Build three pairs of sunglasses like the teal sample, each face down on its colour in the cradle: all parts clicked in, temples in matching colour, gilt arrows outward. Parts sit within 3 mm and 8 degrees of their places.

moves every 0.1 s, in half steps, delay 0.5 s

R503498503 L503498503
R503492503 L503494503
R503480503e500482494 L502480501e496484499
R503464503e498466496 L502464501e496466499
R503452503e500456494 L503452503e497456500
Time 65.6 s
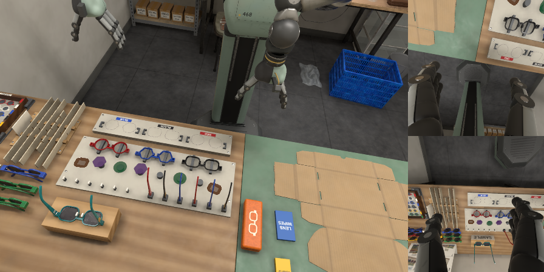C553 R424624437501600501600499494126t500425645i523574647m500574647r477574647e446540509 L559646401500600501400500506126t500576645i523426647m500426647r477426647e627555426

R502444504e505454494 L503446503e497454503
R503450503e502456494 L503450503e496458502
R502458501e500460494 L503458503e496462499
R502460501e498460493 L502462501e497462497
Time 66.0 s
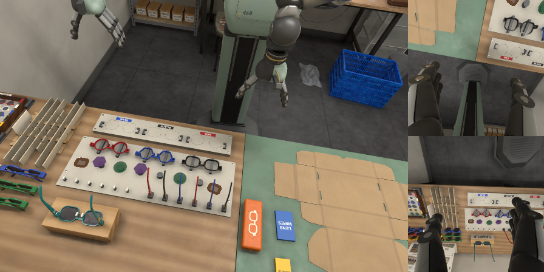C553 R424620437501600501600499494126t500425645i523574647m500574647r477574647e446536509 L559642401501600501400500506126t500576645i523426647m500426647r477426647e627551426

R502458501e498460496 L502460501e496460499
R503466503e495464496 L502466504e497464497
R503480503e494476495 L502480504e497476495
R503492503
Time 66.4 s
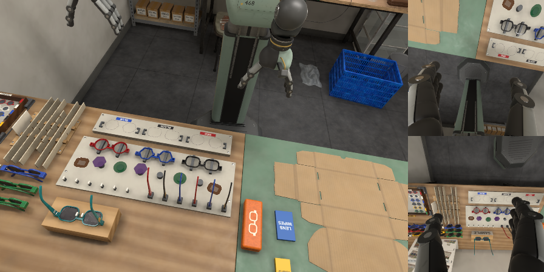C553 R424609437501600501600499494126t500425645i523574647m500574647r477574647e447526509 L559632401501600501400501506126t500576645i523426647m500426647r477426647e627541427

hold
hold
hold
hold
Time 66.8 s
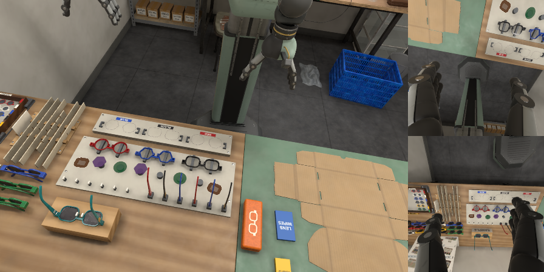C553 R424602437501600501600499494126t500425645i523574647m500574647r477574647e446518509 L559625401500600501400500506126t500576645i523426647m500426647r477426647e627533426

B504498498
B513493494
B526487488
B536482483
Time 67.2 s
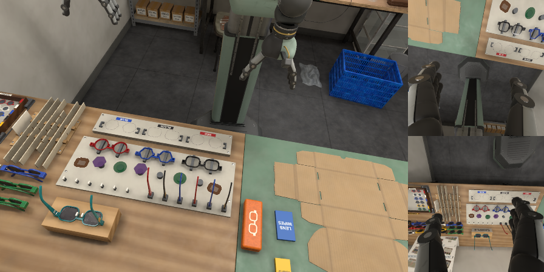C553 R424602437501600501600499494126t500425645i523574647m500574647r477574647e446518509 L559625401501600501400501506126t500576645i523426647m500426647r477426647e626533426

B544478480
B547476479
L502498501 B544477480
B537481482
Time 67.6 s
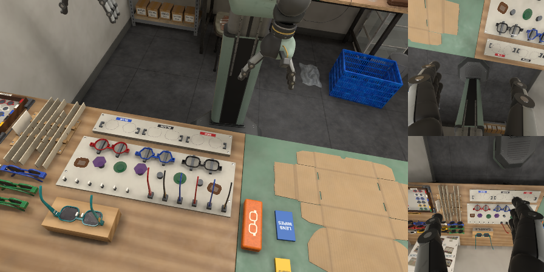C553 R419602435501600500600499491126t500425645i523574647m500574647r477574647e443518506 L552624395500600500400500508126t500576645i523426647m500426647r477426647e621533420

B528486486
B517492492
hold
hold
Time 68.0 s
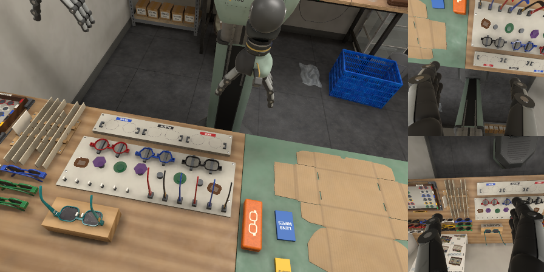C553 R402603423501600501599499486126t500425645i523574647m500574647r477574647e430518495 L533626377501600501401501514126t500576645i523426647m500426647r477426647e603533398

hold
hold
hold
hold
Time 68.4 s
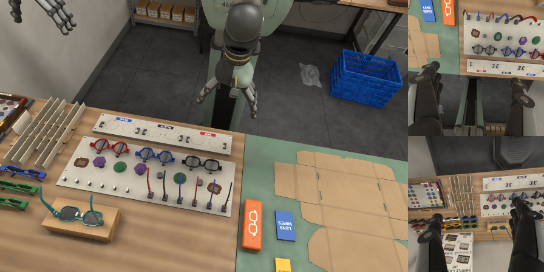C553 R395602421501600501599499483126t500425645i523574647m500574647r477574647e425518492 L525625371501600501401501517126t500576645i523426647m500426647r477426647e596533389

hold
hold
hold
Ri500501500r500501500
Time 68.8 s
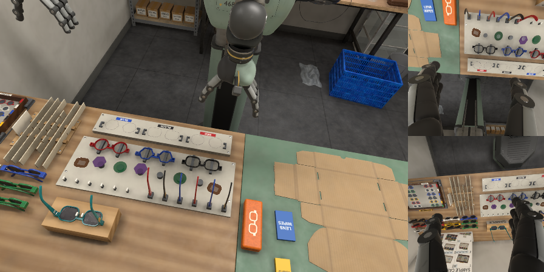C553 R396602422501600500599499483126t500425645i523574647m500574647r477574647e425518491 L526625372501600501401500517126t500576645i523426647m500426647r477426647e596533389

Ri500508497r500508497 L502500501
Ri500514493r500514493
Ri500524485r500524485
hold
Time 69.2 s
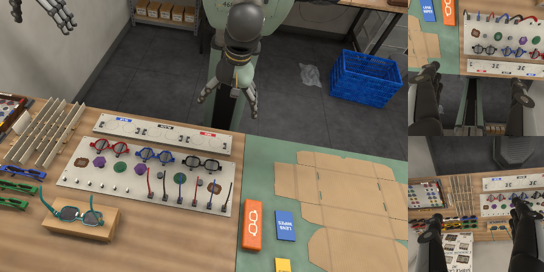C553 R396602422501600501599499483126t500425645i523574647m500574647r477574647e425518491 L526625372501600501401500517126t500576645i523426647m500426647r477426647e596533389

Ri500515489r500515489
R503498503i500508494r500508494
hold
hold
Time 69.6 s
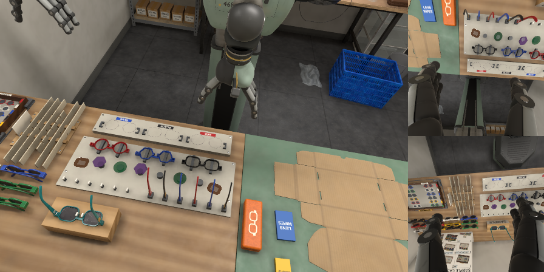C553 R395602421501600501599499483126t500425645i523587641m500574647r477587641e425518491 L525625371501600501401501517126t500576645i523426647m500426647r477426647e596533389

Rt500503500m500498500 L520498499e509490505
Rt500506500m500494500 L541498496e526480510
Rt500509500m500491500 L566498491e550484509
Rt500510500m500490500 L588498487
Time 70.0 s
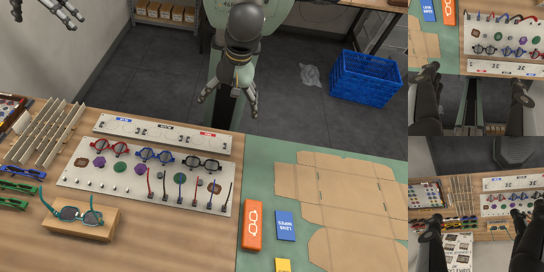C553 R396602421501600501599499483126t500424645i523603629m500574647r477603629e425518491 L526625372501600501401500517126t500576645i523426647m500426647r477426647e596533389

Rt500510500m500490500 L600498483
Rt500508500m500489500 L602498483
Rt500507499m500489499 L601500485
Rt500506499m500489499 L601500485
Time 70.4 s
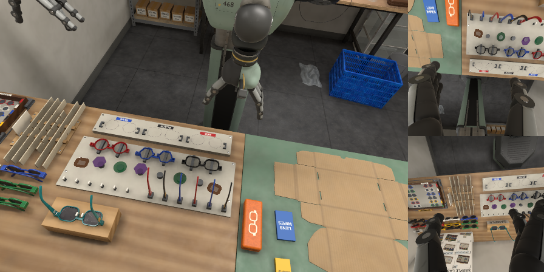C553 R395603421501600501599499483120t500430645i523603629m500568647r477603629e425518491 L533625370501600501401501517126t500576645i523426647m500426647r477426647e602530391

Rt500506500m500490500 L604498485e575502523
Rt500507500m500489500 L601498485e570502527
Rt500508500m500489500 L601498485e568508528
Rt500509500m500488500 L601498485e563510528
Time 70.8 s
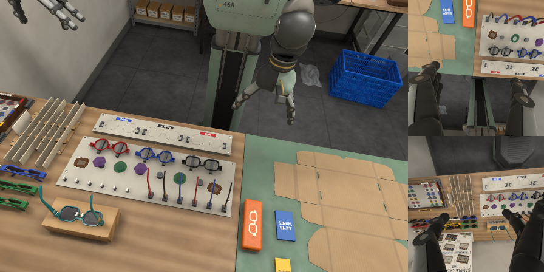C553 R396602421501600501599499483097t500440646i523603629m500555647r477603629e425518491 L555625366500600501401500517126t500576645i523426647m500426647r477426647e622531393

Rt500509500m500488500 L600498483
Rt500509500m500488500 L593500485
Rt500509500m500488500 L570500490
Rt500509500m500495500 L548500494
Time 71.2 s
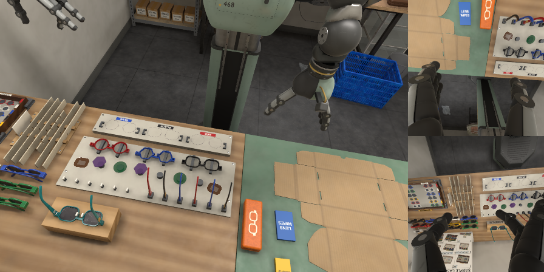C553 R396603421501600501599499483075t500448645i523603629m500540646r477603629e425518491 L579625362500600501401500517126t500576645i523426647m500426647r477426647e639532399

Rt500509500m500495500 L524498497
Rt500510500m500497500
Rt500511499m500497500 L500498503
Rt500512499
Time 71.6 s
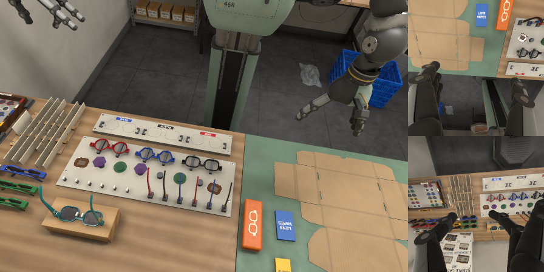C553 R396602421501600501599499483054t500456645i523603629m500528647r477603629e425518491 L596625359500600501401500517126t500576645i523426647m500426647r477426647e651535405

Rt500511497i500499501m500483494r500499501
Rt500501500i500499500m500499500r500499500
R505496504t500501501 L503498503
R505496504t500501501i500501499r500501499
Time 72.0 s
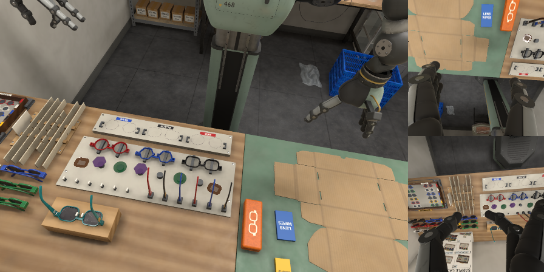C553 R396602421501600501599499483039t500467645i523603629m500524646r477603629e425518491 L599625358501600501401500517126t500576645i523426647m500426647r477426647e653536406

R505496504i500504496r500504496 L503498503
Ri500504496r500504496
Ri500504496r500504496
hold
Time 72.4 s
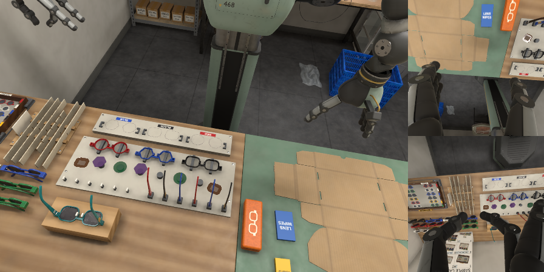C553 R396602421501600501599499483028t500473644i523600632m500518645r477600632e425518491 L599625358501600501401501517126t500576645i523426647m500426647r477426647e653536406

R500498503
R499500504
R498502509498504499500
R495504514497506497500
R491508519497506497500
R487512524497508497500
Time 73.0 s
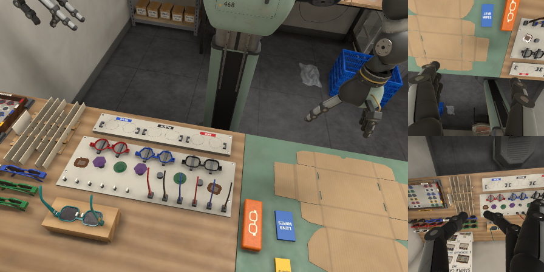C553 R396602422501600501599499483029t500475645i523600632m500522646r477600632e425518491 L599625359501600501401500517126t500576645i523426647m500426647r477426647e653536406

R486516525495512496500
R486520528494514495500
R486526531495514493500
R489532530497514492500e478538528
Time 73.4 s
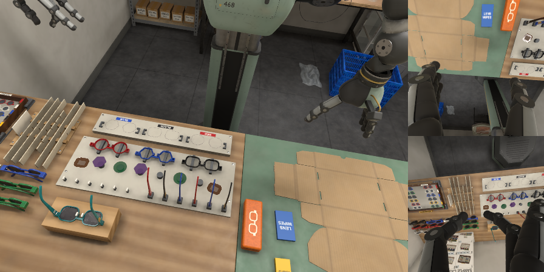C553 R395603423502600499598498480029t500475645i523600632m500522646r477600632e424520494 L599625358501600501401500517126t500576645i523426647m500426647r477426647e653536406

R491538529495514490500e474546530
R493546526494514489500e475550531
R499552526495514488500e475552529
R507556519495514488500e473560524
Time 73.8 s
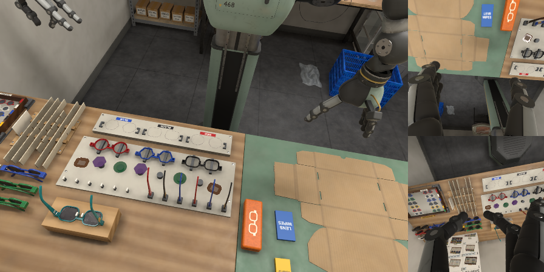C553 R391608430507600495595492470029t500475645i523600632m500522646r477600632e421525501 L599625359501600501401500517126t500576645i523426647m500426647r477426647e653536406

R514560512498512487500e473564519
R520564504499510486500e474566512
R525566495498508485500e473568506
R533566489498506485500e475572502
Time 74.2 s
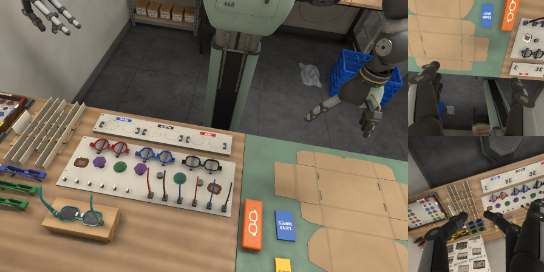C553 R390619435514598490590483461029t500475645i523600632m500522646r477600632e415536508 L599625359501600501401500517126t500576645i523426647m500426647r477426647e653536406

R540564482499504486500e475572492
R548562473501500487500e476572482
R552556465499498489500e478570473
R555550458501496490500e479562466
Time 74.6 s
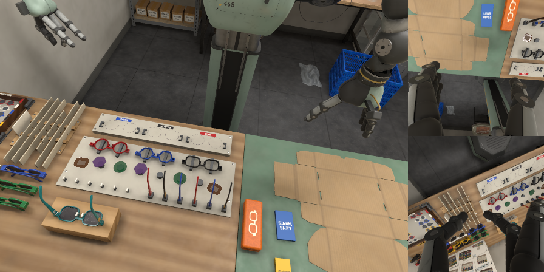C553 R393631436523596487585474454029t500475645i523600632m500522646r477600632e410551512 L599625359501600501401500517126t500576645i523426647m500426647r477426647e653535406

R559544454501492493500e481556454
R561540452502490494500e484548446
R556530451503488497500e485538441
R556522451503488500500e489532437
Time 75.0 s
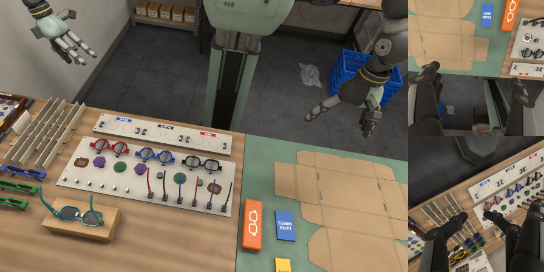C553 R402645431533593486581464453029t500475645i523600632m500522646r477600632e405566509 L599625359501600501401501517126t500576645i523426647m500426647r477426647e653536406

R552514453502488504500e493526438
R549508453502486507500e494520437
R543504457502486510500e498504435 Le497498497
R536498459501488511500e499496438
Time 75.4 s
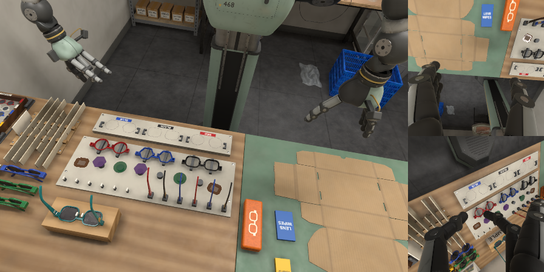C553 R414655420539592489582461458029t500475645i523600632m500522646r477600632e401576498 L599625359501600501401501517126t500576645i523426647m500426647r477426647e653536406

R531490455501486514500e502486430 Le496498499
R524488460502488515500e506478436
R518486468501490517500e505478446
R511482472501490517500e507478450
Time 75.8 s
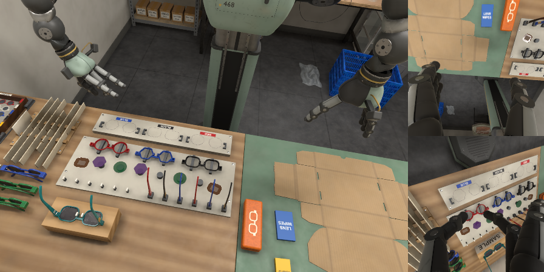C553 R425658410537593495587464465029t500475645i523600632m500522646r477600632e400580485 L599625359501600501401500517126t500576645i523426647m500426647r477426647e653535406

R505482476501490517500e507470456 L502498504
R501480477498492517500e509468463
R499478480498494517500e509468468
R498480485500496516500e509470471
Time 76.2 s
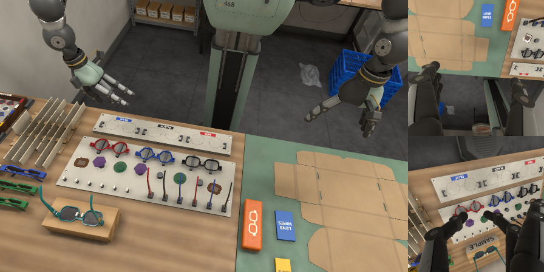C553 R430657401527596499593474473029t500475645i523600632m500522646r477600632e401577472 L599625358501600501401501517126t500576645i523426647m500426647r477426647e653535406

R495480488499496513500e510476474
R494482489499496513500e510476477
R494484492499498510500
R495486496499498507500
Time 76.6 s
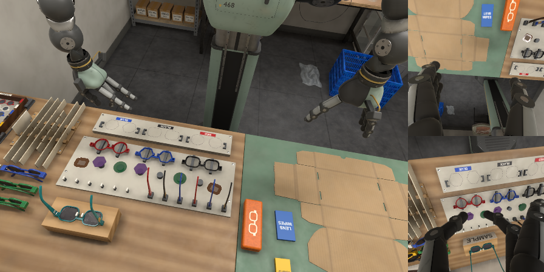C553 R431653395514599500597486480029t500475645i523600632m500522646r477600632e403570464 L599625359501600501401501517126t500576645i523426647m500426647r477426647e653535407

R497490497499498507500
R498494499
hold
hold
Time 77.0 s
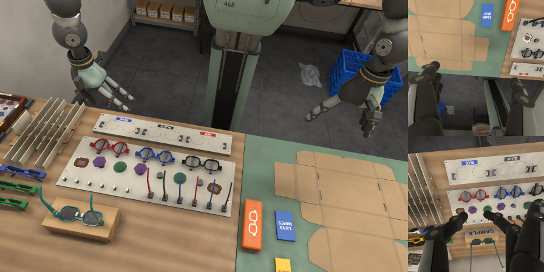C553 R429649392503600500598497482029t500475645i523600632m500522646r477600632e404565460 L599625359501600501401500517126t500576645i523426647m500426647r477426647e653535407

R502498501e505488491
R501506498e506484490
R501540496e506496484
R501576496
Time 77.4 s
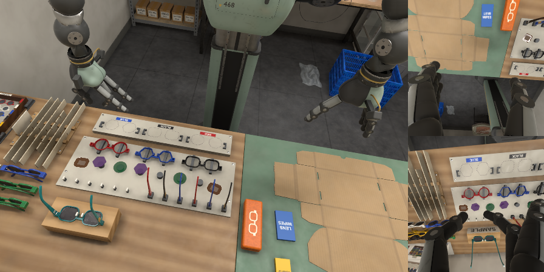C553 R428648391500600500599500483029t500475645i523600632m500522646r477600632e405564459 L599625359501600501401500517126t500576645i523426647m500426647r477426647e653535407

R500594494500502500500
R498602493
R500600494499500502500
R500600494
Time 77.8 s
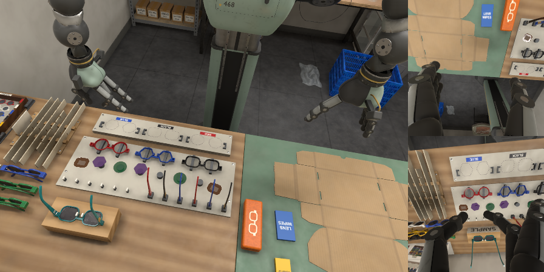C553 R428652390500600500599500483029t500475645i523600632m500522646r477600632e406563458 L599625359501600501401500517126t500576645i523426647m500426647r477426647e653535406

R500594494499500502500
R500584494
R503566497
R500544500e505534488
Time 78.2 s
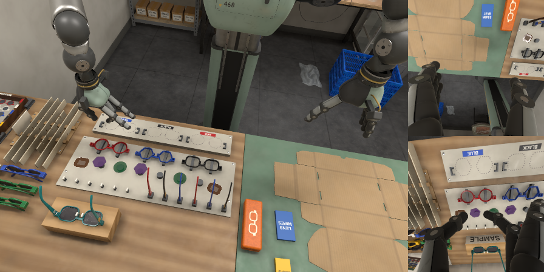C553 R428671389500600501598500482029t500475645i523600632m500522646r477600632e407570452 L599625358501600501401500517126t500576645i523426647m500426647r477426647e653535406

R500520503
R500504503
hold
hold
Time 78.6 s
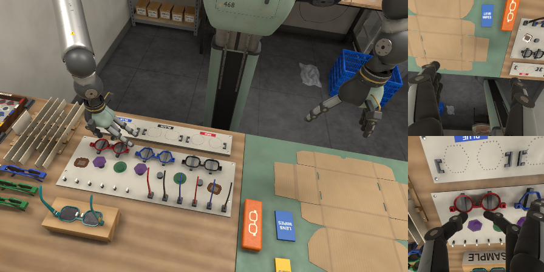C553 R428693387499600501598501482029t500475645i523600632m500522646r477600632e409578445 L599625359501600501401500517126t500576645i523426647m500426647r477426647e653535407

hold
hold
hold
hold
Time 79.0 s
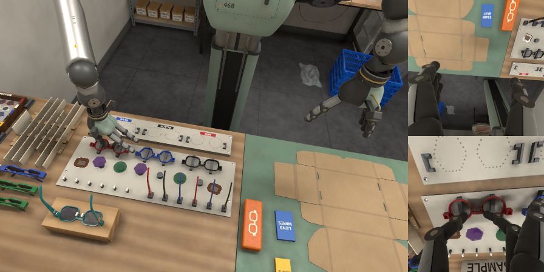C553 R428696387500600500598501482029t500475645i523600632m500522646r477600632e409581446 L599625359501600501401500517126t500576645i523426647m500426647r477426647e653535407

hold
hold
R499498502
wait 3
R505506504501500498500
R505514507
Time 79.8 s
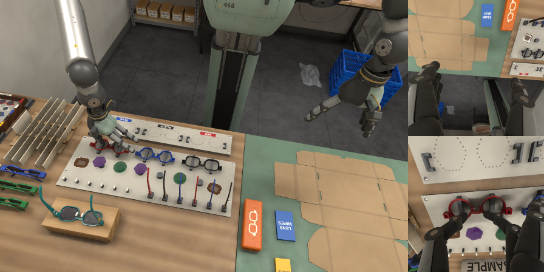C553 R427696387499600500598501483029t500475645i523600632m500522646r477600632e409581446 L599625359501600501401500517126t500576645i523426647m500426647r477426647e653535407

R503518505
R502518504
R500510503
R502502501
hold
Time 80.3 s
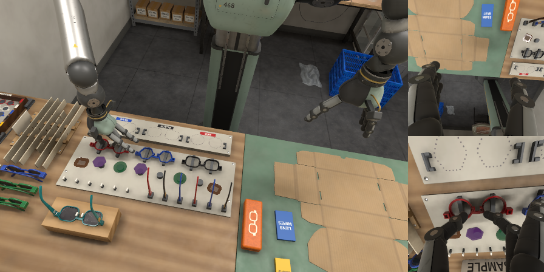C553 R428697387500600501598500483029t500475645i523600632m500522646r477600632e409582445 L599625359501600501401500517126t500576645i523426647m500426647r477426647e653535407

Rt500501500i500503497m500499500r500503497
Rt500505500m500496500
R502500501
Ri500503497m500496500r500503497
